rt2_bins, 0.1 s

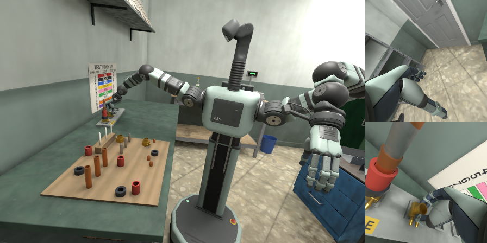R 114 -816 54, 1 1 -100, 19 -98 -1, 23, tips 13 20 105, 21 57 106, 5 55 104, -8 36 47. L 505 265 242, 0 0 -100, -100 0 0, 81, tips 13 10 103, 18 -89 104, 3 -89 105, -11 -90 102. Base. Camera 941 107 455, -87 -36 -34, -42 90 11

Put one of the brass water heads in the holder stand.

0 128 128 132 128 128 128 153 128 126 128 128 131 128 128 131 128 128 128 129 128 128 128 128 128 128 0 128 128 128 128 128 128 128 128 128 128 128 128 128 128 128
